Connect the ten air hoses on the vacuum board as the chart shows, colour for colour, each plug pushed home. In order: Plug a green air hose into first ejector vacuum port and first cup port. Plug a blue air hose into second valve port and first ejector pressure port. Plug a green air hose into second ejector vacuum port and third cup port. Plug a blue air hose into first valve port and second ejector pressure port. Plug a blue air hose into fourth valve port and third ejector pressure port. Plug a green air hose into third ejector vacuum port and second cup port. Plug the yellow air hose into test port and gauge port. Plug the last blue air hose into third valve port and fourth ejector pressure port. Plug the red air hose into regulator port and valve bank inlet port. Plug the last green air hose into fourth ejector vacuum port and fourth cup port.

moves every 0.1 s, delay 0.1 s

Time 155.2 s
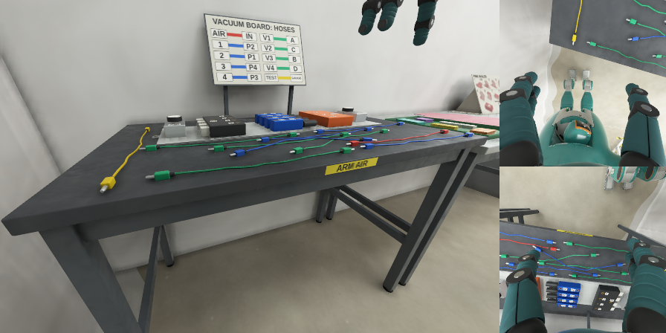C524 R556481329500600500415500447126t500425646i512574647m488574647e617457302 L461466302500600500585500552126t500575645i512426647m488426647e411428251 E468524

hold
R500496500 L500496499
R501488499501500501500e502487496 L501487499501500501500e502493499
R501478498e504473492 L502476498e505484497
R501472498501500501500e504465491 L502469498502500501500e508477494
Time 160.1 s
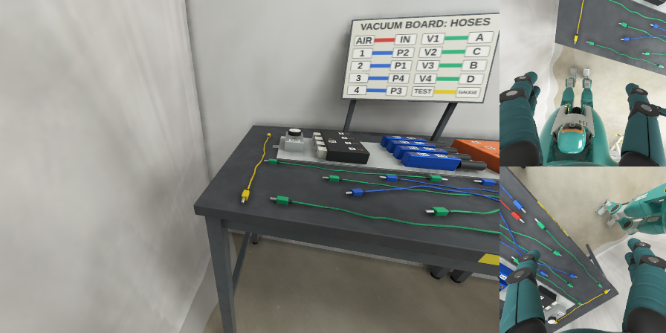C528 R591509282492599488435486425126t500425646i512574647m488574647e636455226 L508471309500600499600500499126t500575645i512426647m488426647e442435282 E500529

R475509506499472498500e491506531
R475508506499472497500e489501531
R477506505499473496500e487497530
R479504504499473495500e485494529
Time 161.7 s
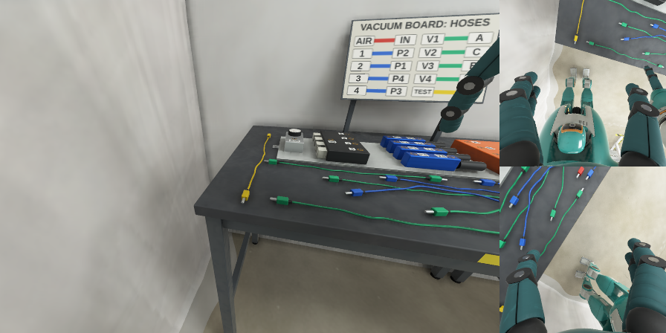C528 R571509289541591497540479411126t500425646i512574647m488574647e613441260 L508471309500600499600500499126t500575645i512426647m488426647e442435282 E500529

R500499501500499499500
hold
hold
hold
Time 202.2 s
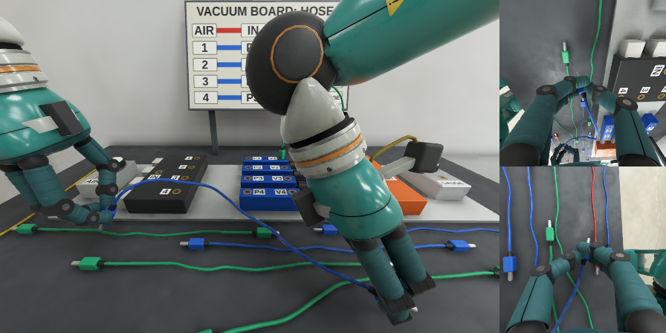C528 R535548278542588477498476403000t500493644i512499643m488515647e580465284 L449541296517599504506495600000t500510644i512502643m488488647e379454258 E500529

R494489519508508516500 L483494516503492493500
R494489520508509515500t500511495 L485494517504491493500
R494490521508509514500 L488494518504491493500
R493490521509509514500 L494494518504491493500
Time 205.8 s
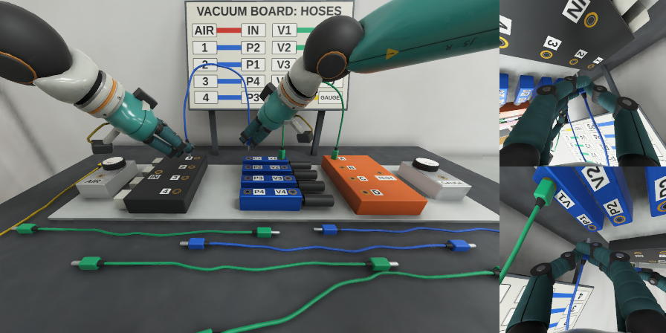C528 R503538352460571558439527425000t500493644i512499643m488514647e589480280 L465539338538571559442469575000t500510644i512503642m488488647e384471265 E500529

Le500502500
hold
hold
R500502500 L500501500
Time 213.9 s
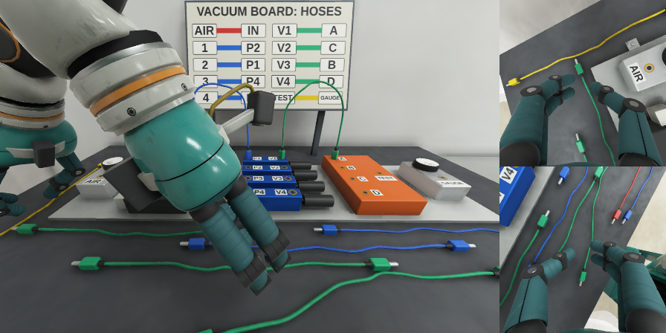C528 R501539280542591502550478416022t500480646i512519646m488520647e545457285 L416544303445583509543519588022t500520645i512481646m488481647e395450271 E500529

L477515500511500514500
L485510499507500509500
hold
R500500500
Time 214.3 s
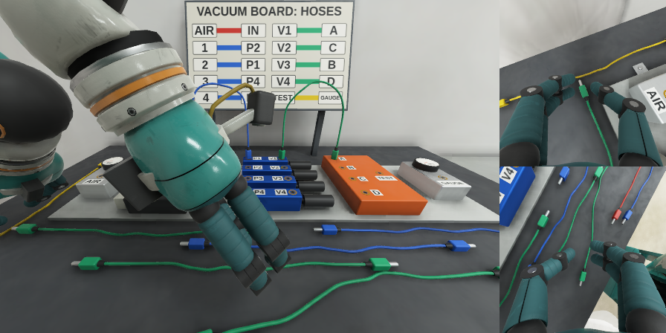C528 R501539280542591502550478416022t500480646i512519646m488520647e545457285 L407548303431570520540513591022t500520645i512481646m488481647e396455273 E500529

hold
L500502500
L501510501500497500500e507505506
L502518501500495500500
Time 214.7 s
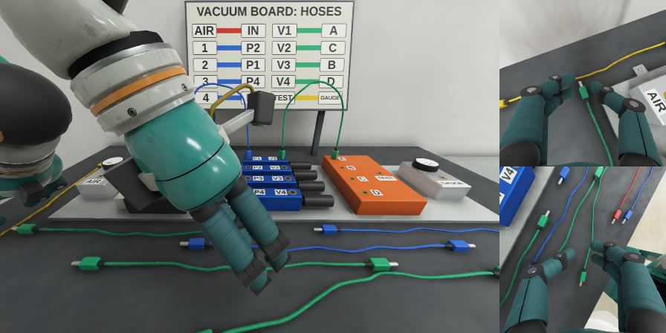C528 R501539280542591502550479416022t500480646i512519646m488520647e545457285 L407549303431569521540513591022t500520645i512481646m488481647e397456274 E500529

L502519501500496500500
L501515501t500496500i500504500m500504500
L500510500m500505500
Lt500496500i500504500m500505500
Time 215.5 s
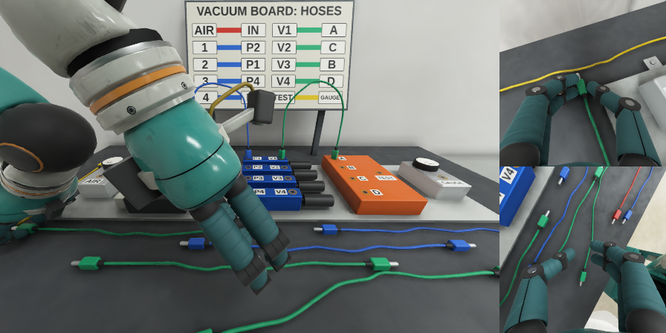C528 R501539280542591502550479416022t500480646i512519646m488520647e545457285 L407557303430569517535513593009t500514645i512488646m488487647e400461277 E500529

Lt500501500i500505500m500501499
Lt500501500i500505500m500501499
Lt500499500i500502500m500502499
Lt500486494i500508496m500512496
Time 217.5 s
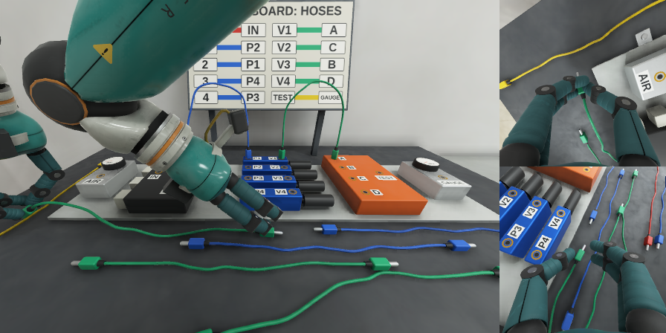C528 R505546303570569518538486408022t500480646i512519646m488520647e527466280 L412546304481598499549510587000t500508644i512501643m488487647e380450257 E500529

hold
R500500500
R500503501500501500500
R501512501500503500500
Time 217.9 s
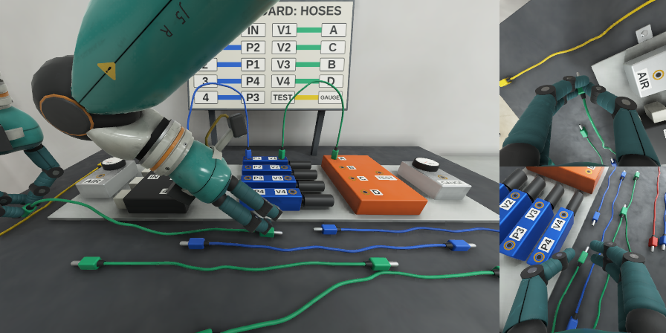C528 R505547303570569519538487408022t500480646i512519646m488520647e527466280 L412546304482598499549510587000t500508644i512501643m488487647e380450257 E500529

R502519500500505500500
R501518499
R500514500t500506500i500496501m500495500
R500509500
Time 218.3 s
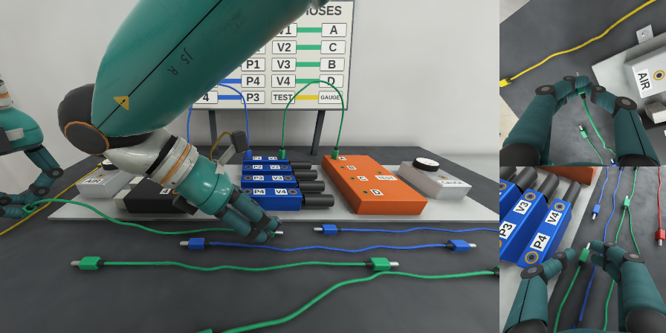C528 R506553303571569515533487407022t500480646i512519646m488520647e526472280 L412546304482598498549510587000t500508644i512501643m488487647e380450257 E500529

R501506501t500506500i500495500m500495500
Rt500506500i500494500m500495500
R500501501t500505500i500494500m500495500
R500502500i500495500m500498500 Lt500492497m500519491
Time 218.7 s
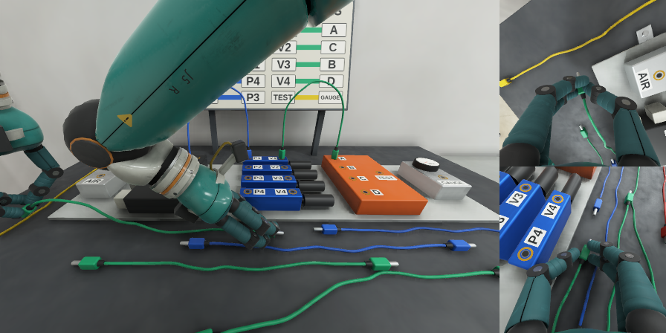C528 R506555303570569516534487407008t500488646i512512647m488515647e525474279 L412546304482598498549510587000t500508644i512501643m488487647e380450257 E500529

Rt500500499i500494499m500499499
Ri500494499
Rt500511495i500494497m500491497
Rt500523488i500486492m500482493
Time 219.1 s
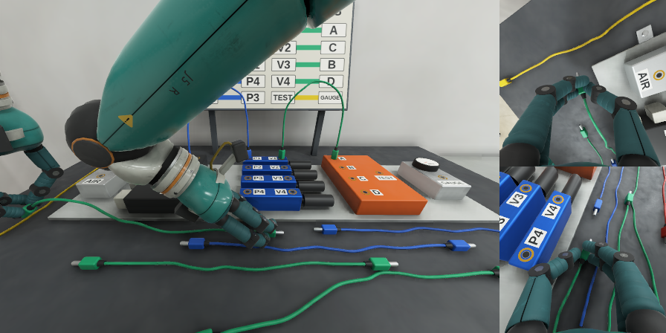C528 R506555303571569516533487407004t500489645i512506646m488514646e525474279 L412546304482598498549510587000t500509644i512501643m488487647e380450257 E500529

Rt500532480i500480487m500473487
Ri500482489m500471485
Rt500526483i500485491m500469485
hold
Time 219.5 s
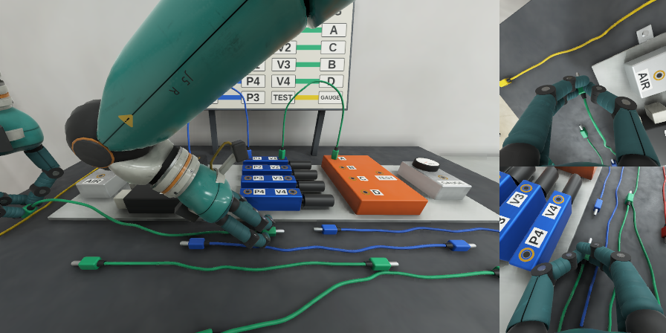C528 R506555304571569516533487407000t500495643i512499642m488515647e525474279 L412546304482598498549510587000t500509644i512501643m488487647e380450257 E500529

R500497499500500502500
R498488499500499506500m500469484
R498481500500498510500t500523486i500488493m500470485 L502499500
R498480500500498514500t500518490i500492496m500474488 L503499500
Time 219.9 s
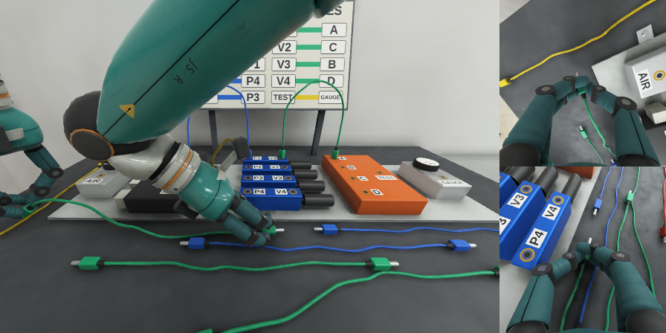C528 R505552303566573516535489407000t500495643i512499642m488516647e530468282 L412546304482598498549510587000t500509644i512501643m488487647e380450257 E500529

R502483498499499517500t500512494i500496498m500478490 L509498501500499498500e505497504
R508483496498501518500t500508496i500498499m500481492 L518496503500496496500
R515483493498503518500t500511495i500497498m500480491 L528493504500494494500
R521485492497505517500t500511495i500497499m500481492 L535493505499493493500
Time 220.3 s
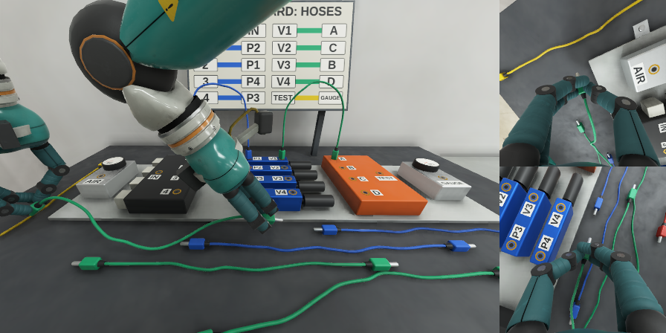C528 R506546303549586517538496408000t500494644i512500643m488516647e542460285 L416545305485599498547509588000t500509644i512501643m488487647e381449258 E500529

R525485492497507516500t500513494i500495498m500479491 L540491506499493492500
R528486494498508516500t500517491i500492496m500477489 L543490506500493491500
R531486497499508516500t500516492e563487490 L545490506501492491500
R535487500499507516500t500509496i500497499m500481492e565488484 L547490505501492491500
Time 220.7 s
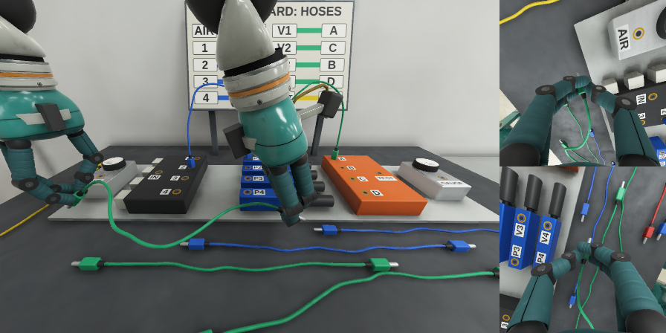C528 R516540299527596511530502405000t500494644i512500643m488515647e567453285 L433542307496600496538505592000t500509645i512501643m488487647e386449263 E500529

R536487501500508516500i500498499 L549490505501493491500e518497515
R537487502500508516500 L550491505501493491500
R529490502501506512500t500510495 L539493504501494493500
R514496501500503506500 L518497502
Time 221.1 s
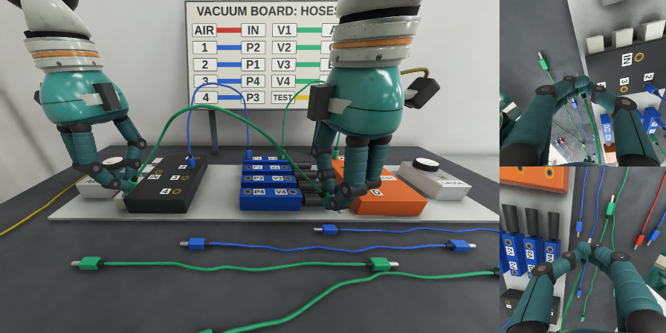C528 R532534299502600509516509402000t500494644i512500643m488515647e600449273 L457537309511599498527499596000t500509645i512501643m488487647e394448271 E500529

L503500501
Lm500519491
hold
hold
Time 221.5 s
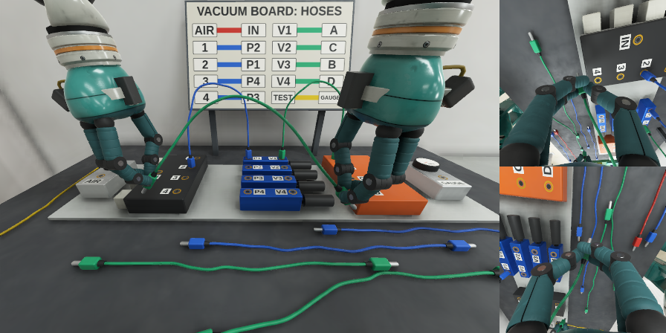C528 R534533299499600509515509402000t500494644i512500643m488515647e601449272 L459536309512599499525498597000t500509645i512501643m488487647e395449271 E500529

hold
hold
R513498512501503506500 L517497509501497494500
R527496524503506513500 L535495517503494489500
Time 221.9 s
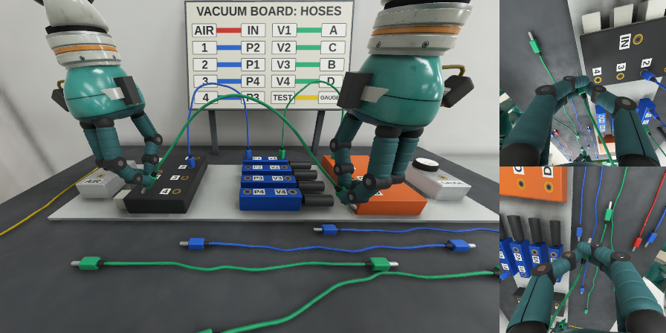C528 R534533299499600509515509402000t500494644i512500643m488515647e601449272 L459536309512599499525498597000t500509645i512501643m488487647e395449271 E500529

R534495529504507516500t500511495i500496498m500480491 L544494521504493487500
R533496528504508516500t500510495i500497498m500481491 L544493521504493486500
R530496525505508516500 L542494520503493486500t500490496i500503498m500521490
R528496522505508515500t500510496 L541494520503494486500t500486494i500506497m500523488e516508511
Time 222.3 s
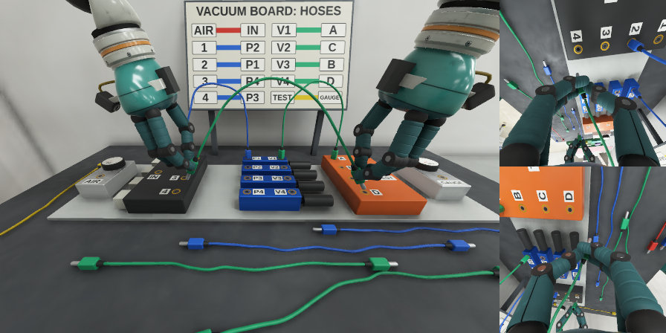C528 R546531310480597515503515401000t500494644i512500643m488515647e616452261 L476534318530595505515490598000t500509645i512501643m488487647e400452275 E500529

R526495519506508515500 L542494521503493486500t500487494i500505497
R523495516506508515500 L542494521502493485500t500490496i500502499m500520490
R521495513507508514500 L542495520502493485500
R518496512507508513500 L541496520502492485500t500486494i500504498m500523488
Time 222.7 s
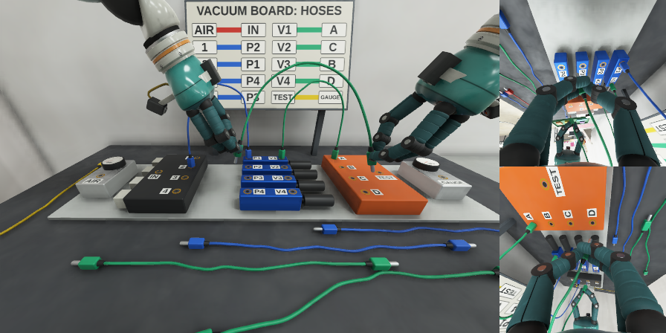C528 R557529319459587527485523404000t500493645i512500643m488515647e627455247 L497531328550585513501485599000t500509645i512502642m488488646e409459281 E500529

R513501513508507513500 L541501520503493486500t500483491i500507496m500525486
R506508514508506512500 L538507519503494487500t500479489i500509494m500527484
R497515514506504509500 L531515516503496489500t500477487i500511493m500529483
R489518514505502507500 L522519513504498492500t500474485i500512492m500532481
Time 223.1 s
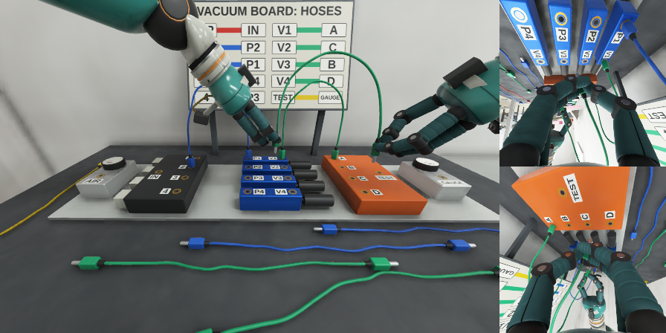C528 R562530325447575541471529409000t500493645i512500643m488515647e630460244 L515532336564574521488483598000t500509645i512504641m488488646e418468285 E500529

R490513508 L511514507
Lt500476487i500510494m500531482
Lt500482491i500506496m500527485
Lt500488495i500502499m500523488
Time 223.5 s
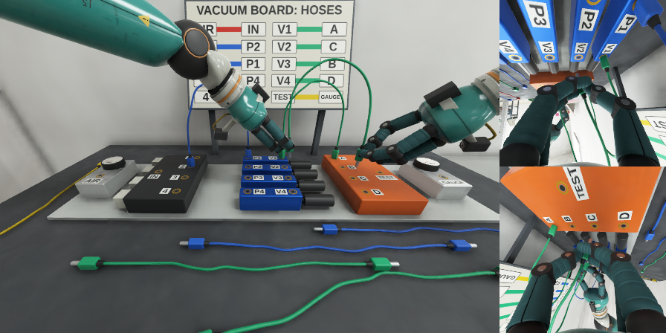C528 R559534328444571543469531410000t500493645i512500643m488515647e629463245 L519536338568570523486481597000t500508645i512504641m488488646e420471285 E500529

R500501500 Lt500491496i500499500m500520490
hold
Li500501500
hold
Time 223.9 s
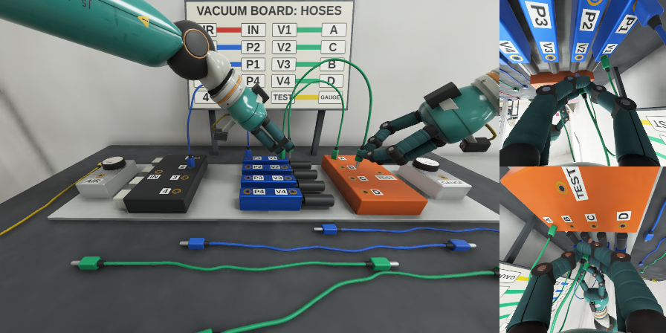C528 R559535328445571543469531410000t500493645i512500643m488515647e629463245 L519536338568570524486481597000t500510645i512502642m488488646e420471285 E500529

hold
R500509500e498502503 L499510501
R500517500e498506504 L498518501
R500514500e498506504 L498515500
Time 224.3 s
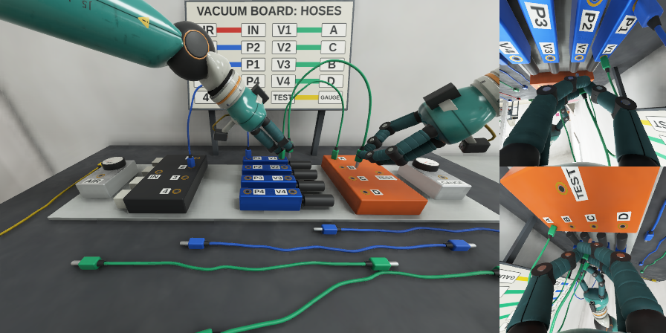C528 R558537328444571543469531410000t500493645i512500643m488515647e629464247 L519539338568570523486481597000t500510645i512503642m488488646e421474285 E500529

R501505500e500502501
Re500499500
R500500500
hold
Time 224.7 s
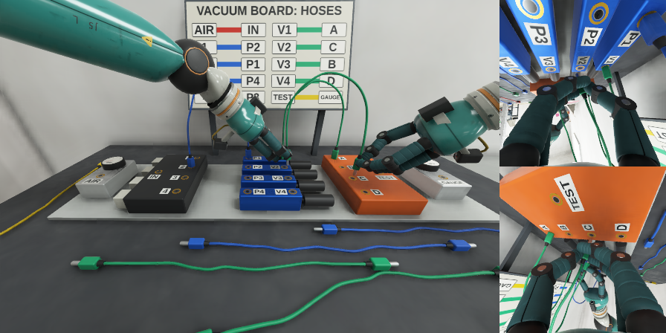C528 R559539328445571543469531410000t500493645i512500643m488515647e629465247 L518541338568570524486481597000t500510645i512503642m488488646e420475285 E500529

hold
R500502500 L501502500
R500504501 L501503499
R500505501 L500505499
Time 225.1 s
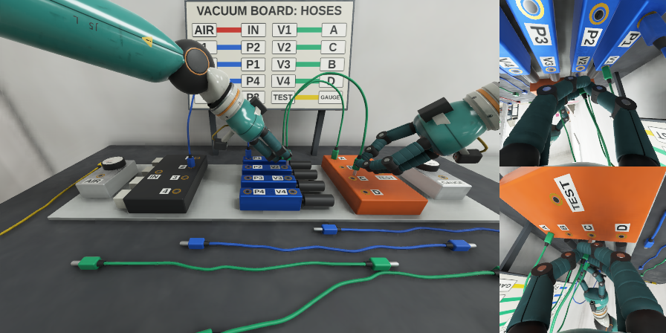C528 R559540328445571543469531410000t500493645i512500643m488515647e629465247 L519542338568570524486481597000t500510645i512503642m488488646e421475285 E500529

R500505500 L500506500
R500506499 L500507500
R501507500 L500506500
Lt500485494i500503498m500521490
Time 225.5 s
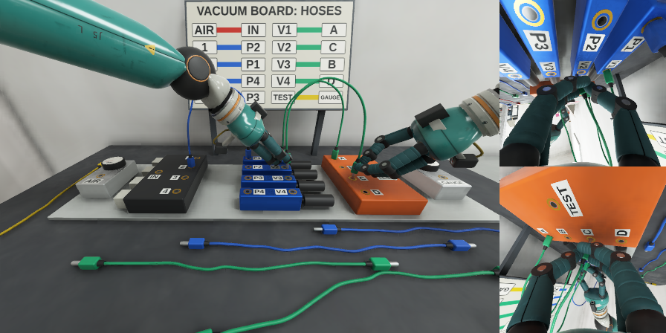C528 R559542328444571543469531410000t500493645i512500643m488515647e628466247 L519543338568569524486481597000t500510645i512503642m488489646e421476285 E500529

R500503500500500500500t500512494i500496498m500480491 Lt500481491i500506497m500523489
R500502500t500515492i500494497m500478490 Lt500478489i500508495m500525487
Rt500518490i500491495m500475488 Lt500475486i500509494m500527485
Rt500521488i500489494m500473486 Lt500473484i500511493m500529483
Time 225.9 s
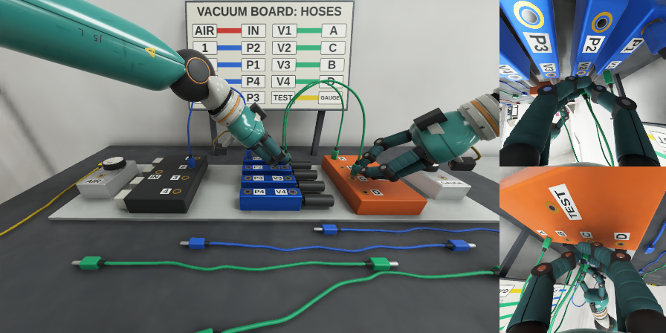C528 R559543328444571544469531410000t500493645i512499643m488514647e628467248 L519544339568569524486481597000t500510645i512504642m488489645e421477285 E500529

Rt500525484i500487492m500470483 Lt500472483i500512492m500531482
R500505500t500526483i500486491m500469482 L500501500
R500510501m500468482 L500496499
R500513501t500526484i500487492 L500494499
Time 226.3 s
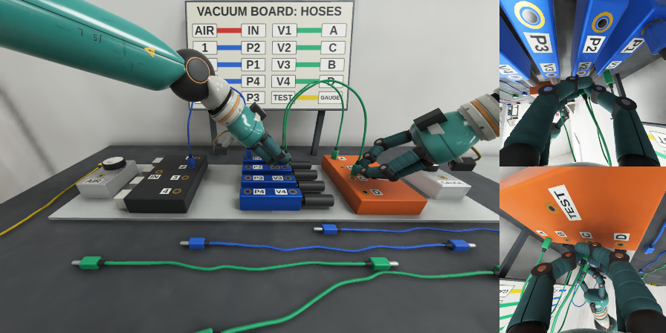C528 R559544328444571544469531410000t500494644i512497641m488514646e628468248 L519543338568569524486481597000t500509645i512506641m488489646e421476285 E500529

R501516500 L498495500t500477487i500508495m500528484
R501517500 L498500500t500482492i500504498m500524488
R501514500t500528480m500472486 Lt500488495i500499500m500520491
L500502502t500490496i500498501m500519492
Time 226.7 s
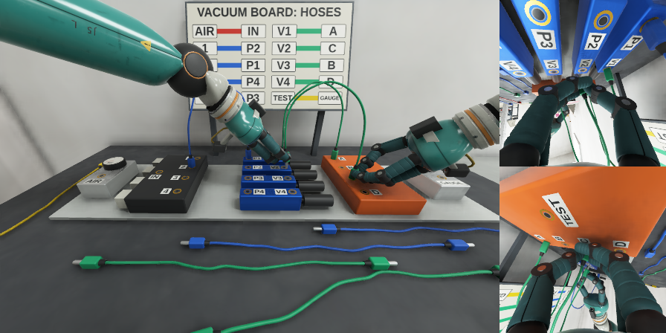C528 R558546329444570544469532410000t500494644i512497641m488514646e628470249 L518542338568570524486481597000t500510645i512505641m488489646e420476285 E500529

L500504502t500489495i500499500
L501505502
L501506502
L500506501t500485494i500503499m500521490
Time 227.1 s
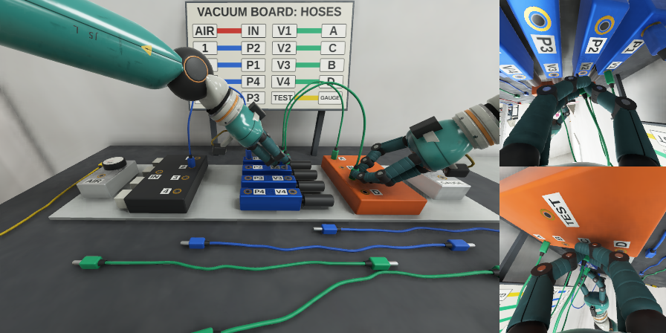C528 R558546329444570544469532410000t500495643i512497641m488515646e628470248 L518543338568569524486481597000t500510645i512503642m488489646e420476285 E500529

Lt500482491i500505497m500523488
Lt500478489i500507496m500525487
Lt500475486i500509495m500527485
Lt500472483i500511493m500529483
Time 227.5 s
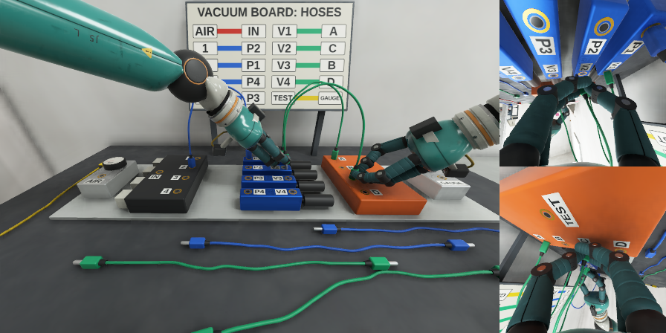C528 R558546329444570544469532410000t500496643i512497641m488515646e628470249 L518544338568569524486481597000t500510645i512505641m488489646e420477285 E500529

Lt500471482m500530482
R502509500 L501503501t500472483i500511493
R502503500 L501497501
R501499500 L502495502
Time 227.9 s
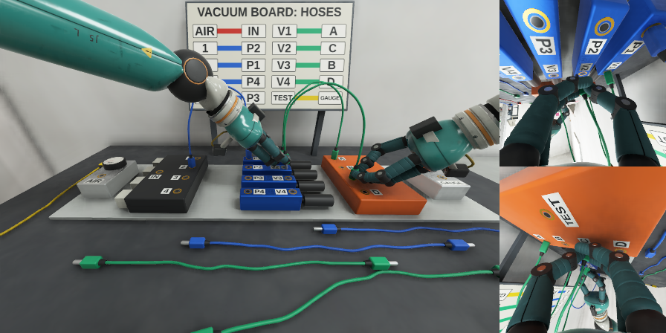C528 R558546329444570544469532410000t500496643i512497641m488516646e628469248 L518543338568569524486481597000t500509645i512506641m488489646e420476285 E500529

R501499500 L504495503t500474485i500509494m500530483
R501499500 L505497503t500479489i500505497m500526486
Rt500523486i500491495m500473489 Lt500485493i500501499m500521489
Rt500521487i500492495m500474489 L501502500t500489496i500498501m500518492
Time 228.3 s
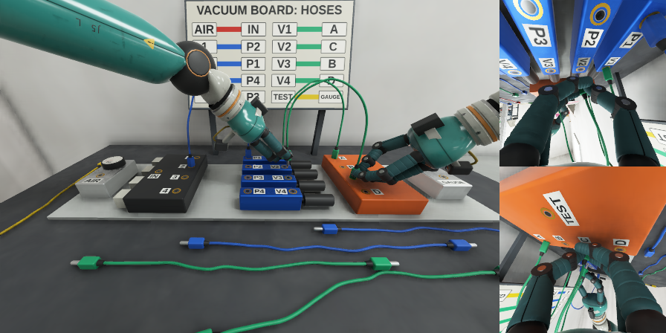C528 R558545328444571543469531410000t500496643i512497641m488516647e628468248 L519542339568570524486481597000t500509645i512506641m488489646e421475285 E500529

R501499500t500524485i500489494m500472487 L500505499
Rt500527482i500487492m500469485 L500507499
L500508500
L501507500
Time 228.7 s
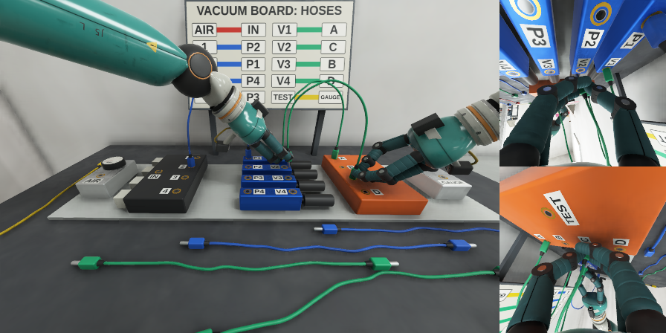C528 R558545328444571543469531410000t500496643i512497642m488516647e628468248 L519543339568570524486481597000t500510646i512504642m488489646e422476285 E500529

L500506499t500486493i500501499m500520490
Lt500483491i500503498m500522489
Lt500480489i500506497m500524488
Lt500477487i500508495m500526486
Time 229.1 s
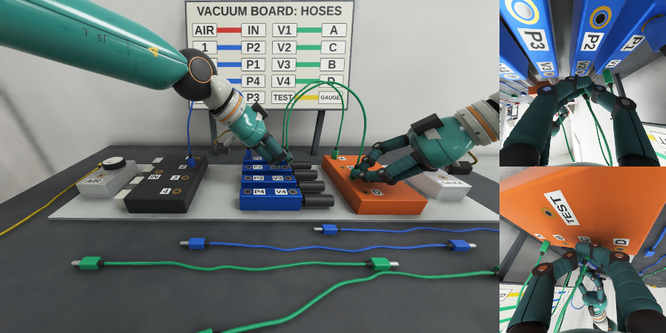C528 R558545328444571544469531410000t500496643i512497642m488517647e628468248 L519543339568569524486480597000t500510645i512504641m488489646e422477285 E500529

Lt500474485i500510494m500528484
L501504499t500472482i500511492m500531482
R501501500 L501500499t500472483i500511493
L500495499
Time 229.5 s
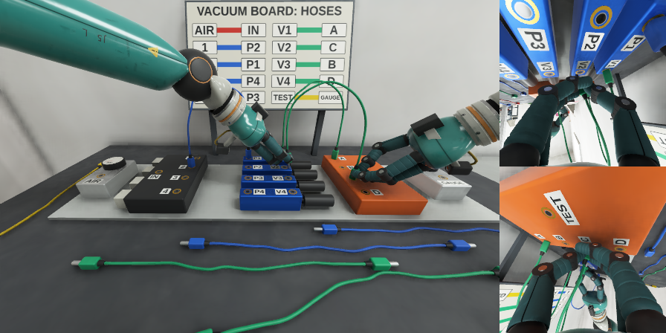C528 R558545328444571544469531410000t500496643i512497642m488517647e628468248 L520543339568569524486481597000t500509645i512506640m488489646e422477285 E500529

R501501500 L499495497t500475485i500509494m500529483
L499497496t500480490i500504498m500526487
Lt500486494i500501500m500521490
L500501499t500490495i500498501m500519491
